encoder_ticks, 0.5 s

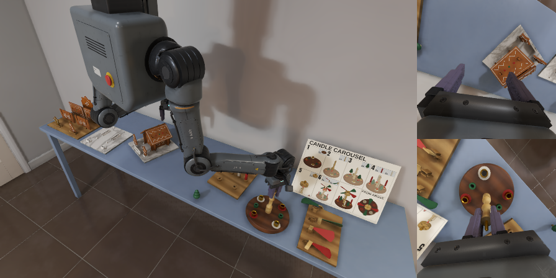R joints 1 3 38 85 -22 -87 -83, 365 -478 936, 0 -1 -100, -92 39 0, 21. L joints -20 -4 0 122 -19 -103 46, 310 205 1040, 0 0 -100, -48 88 0, 94. Torso joints 686. Base. Camera -361 -747 1755, 58 56 -59, 71 -70 4
2058,2077,2478,3018,1802,1055,1101,21,1823,1998,2044,3438,1828,872,2576,94,686,0,0,2048

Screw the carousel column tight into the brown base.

2066,2055,2433,3018,2147,1058,1539,15,1823,1997,2045,3439,1828,871,2575,94,686,0,0,2048
